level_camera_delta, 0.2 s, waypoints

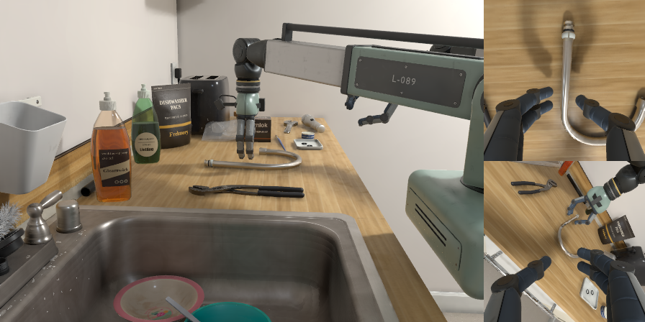R 290 168 1141, -81 58 6, -44 -68 59, 39, tips 0 -29 146, 12 27 147, -12 27 147. L 16 267 1133, 0 100 0, 17 0 99, 34, tips 0 26 146, 12 -25 147, -12 -25 147. Camera 1227, 0 25 97, 100 -1 0

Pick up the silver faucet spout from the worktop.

R500500500500500500501t500500500i500500500m500500500 L500527503500500500492t500494498i500505499m500505499
